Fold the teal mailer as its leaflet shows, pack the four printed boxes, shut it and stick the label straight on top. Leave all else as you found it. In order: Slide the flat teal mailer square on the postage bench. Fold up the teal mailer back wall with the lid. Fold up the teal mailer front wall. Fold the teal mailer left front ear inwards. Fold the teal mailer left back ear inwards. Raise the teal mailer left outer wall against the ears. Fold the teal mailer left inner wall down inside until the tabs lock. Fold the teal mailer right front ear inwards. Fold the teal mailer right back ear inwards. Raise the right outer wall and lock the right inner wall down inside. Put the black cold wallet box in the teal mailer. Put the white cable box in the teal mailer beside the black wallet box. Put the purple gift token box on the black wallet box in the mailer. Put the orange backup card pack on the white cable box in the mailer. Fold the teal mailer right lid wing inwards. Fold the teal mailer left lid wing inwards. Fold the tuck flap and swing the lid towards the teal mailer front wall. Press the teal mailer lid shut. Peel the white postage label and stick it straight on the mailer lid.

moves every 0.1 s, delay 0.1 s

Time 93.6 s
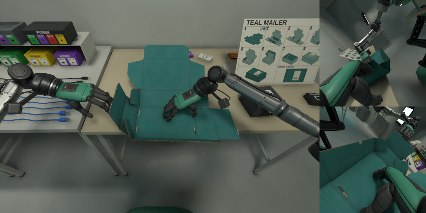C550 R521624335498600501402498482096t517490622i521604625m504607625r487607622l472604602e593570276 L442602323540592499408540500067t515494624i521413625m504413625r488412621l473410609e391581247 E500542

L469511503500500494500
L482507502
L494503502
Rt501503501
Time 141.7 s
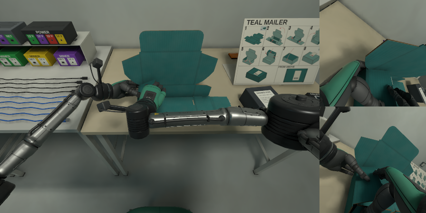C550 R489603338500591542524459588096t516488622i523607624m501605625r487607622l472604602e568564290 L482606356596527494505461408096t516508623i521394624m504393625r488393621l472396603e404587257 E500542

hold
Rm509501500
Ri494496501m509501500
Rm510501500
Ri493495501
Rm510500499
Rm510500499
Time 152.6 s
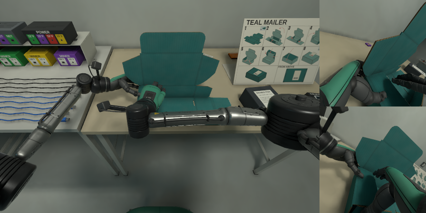C550 R488604338500591541523460589096t516488622i521606624m504606625r487607622l472604602e568564291 L480608359586545475472499404061t529492624i521415625m504416626r488416621l473413609e412586267 E500542

hold
hold
Lt465501497
Lt466501497
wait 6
Lt465501497
Lt466502498
hold
hold
Lt466502497
hold
hold
hold
hold
Lt466502497
Lt465502497
Lt466502497
hold
hold
Lt465502497
Lt466502497
hold
hold
hold
hold
Lt465502497
Lt466502497
hold
hold
Lt465502497
Lt466502498
hold
hold
Lt466502497
hold
hold
hold
hold
Lt465502497
Lt466502497
hold
hold
hold
hold
Lt465502497
Lt466502497
hold
hold
hold
Lt465501497
Lt466502497
hold
Lt466501497
hold
Lt465501497
Lt466501498
hold
hold
Lt466501497
hold
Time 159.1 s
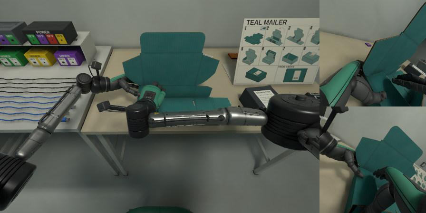C550 R488604338500591541523460589096t516488622i521606624m504606625r487607622l472604602e568564291 L480608359586545475472499404061t529492624i521415625m504416626r488416621l473413609e412586267 E500542

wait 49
Lt466500498
hold
hold
Lt466501497
hold
hold
hold
hold
hold
hold
R500503506493501500500 L502517498502499502500
R500506508486501500500 L502516499501497502500
R501507508484502500500t503504501 L502516498498497502500
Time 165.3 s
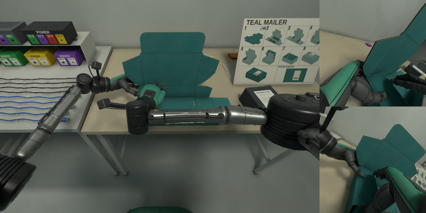C550 R489605339501595532523469592096t515488622i521606624m504606625r487607622l472604602e567564291 L480608359586544476475497403062t528493624i521415625m504416626r488416621l473413609e412586266 E500542

R501506507484503500500 L502515498495498503500t467500497
R501505506486503500500e494497503 L502512498491500503500t467499497
R501505505489502500500e495496502 L502510499489501502500t467499496
R502509505489502501500 L501510501489501502500
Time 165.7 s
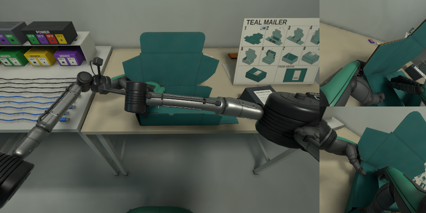C550 R489606339502599514526486595096t516488622i521606624m505607624r487607622l472604602e565563292 L481607359587541471476482404062t520492624i521415625m504415626r488415621l473413609e412584268 E500542

R502511505488501502500 L499509502490502502500t472499496
R502512505487500504500 L498509502494504501500t476498496
R501508504488500505500 L497508501498505501500t479497496r500501501
R500508504488499505500t501504501 L496508500500505501500t481496496m500502499
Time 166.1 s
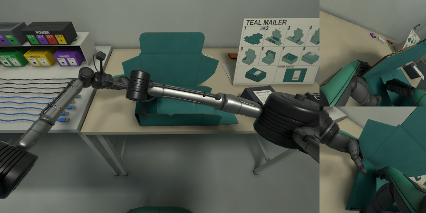C550 R489609339497600498527502596096t518488622i521607624m504606625r487607622l472604602e565564291 L481607359585538464474472408064t511493624i521415625m504414626r488413621l473413609e413582272 E500542

R500509505488498505500 L495508501500505501500t482496497
R500509504489497506500 L495508501501506501500t483496497r499503500
R500509504490496507500t498505500 L495508501501506501500t485496498m500503500r499504500
R500508503493497505500i501496501 Lt485496498i500500501
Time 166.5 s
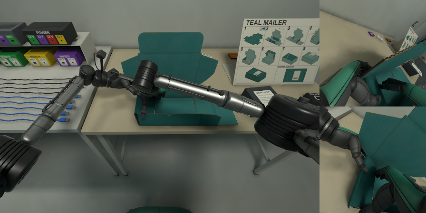C550 R488611340489598485521517596096t519488622i520609623m504606625r487607622l472604602e566565291 L481608359583538460469472409064t512493624i521415625m504414625r487413622l473413609e415580275 E500542

Rt497504501i501495502 Lt486495498r500504500
Rt496504501i501494502 Lt493496499i500502500m500502500r501502500l500502500
Ri502493503 Lt500490500i499506500m500503500l500505500
Rt497505501 Lt502481499i499510499m500505500
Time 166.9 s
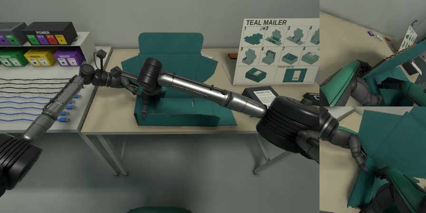C550 R488611340488598484521518596096t518487622i520609623m504606625r487607622l472604602e567565290 L480608359583539459468472409063t515492624i521416625m504414625r488413622l473415609e415580275 E500542

Rt497505501i502493503 Lt501476497i499512499m500506499r500503500
Rt497505501i502492503 Lt499486498i499509499m500505500r500502500l500502500
Rt497505501i502492503 Lt497495499i500510499m500507500
Lt497502500i500508499m500505500l500502500
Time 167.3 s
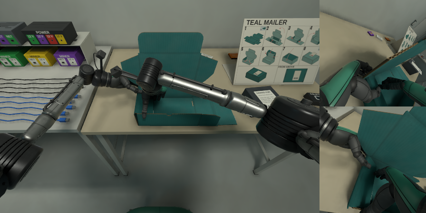C550 R488611340488598484521519596096t517487622i520608623m504606625r487607622l472604602e567565290 L480608360583539459468473409044t519475623i521418625m505416625r488414622l473418609e416580275 E500542

Ri503492503 Lt496505501i499506500
Rt497506501i503491503 Lt496506501i499504500m499503500
Lt496506501l500501500
Rt497506501 Lt496506500i500503500
Lt496506500m500502500
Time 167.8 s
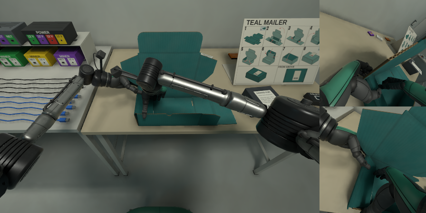C550 R488611340488598484521519596096t516486622i521607624m504606625r487607622l472604602e567565290 L480608360583539459468473409049t519481624i522418625m504416625r488415622l473419609e416580275 E500542

Ri502490503 Ll499501500
Lt496505500i499503500
Rt496506501 Ll500502500
Ri502489504
Lt496504500
Li500502500
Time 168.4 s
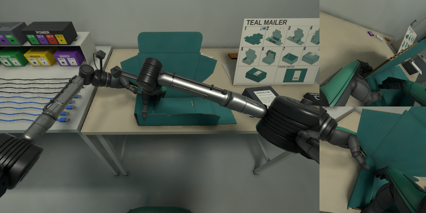C550 R488611340488598484521519596096t515486622i521606624m504606625r487607622l472604602e567565290 L480608360583539459468473409052t519484624i521418625m504416625r488415622l473420609e416580275 E500542

Ri502490503
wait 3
Ri502493502
Rt496507501
hold
Ri503494502
Ri503495502
hold
Ri503495502
Ri503495502
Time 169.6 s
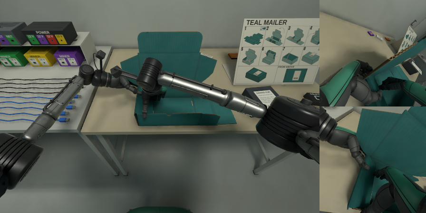C550 R488611340488598484521519596096t515487622i521604625m504606625r487607622l472604602e567565290 L480608360583539459468473409053t519484624i521418625m504416625r488415622l473420609e416580275 E500542

hold
Ri503496501
hold
hold
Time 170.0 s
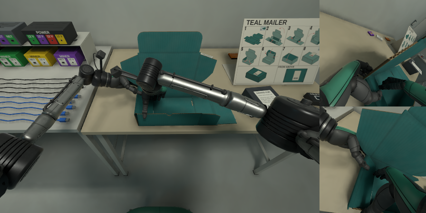C550 R488611340488598484521519596096t515487622i521605624m504606625r487607622l472604602e567565290 L480608360583539459468473409053t519485624i521418625m504416625r488415622l473420609e416580275 E500542

hold
Ri503496502
hold
hold
hold
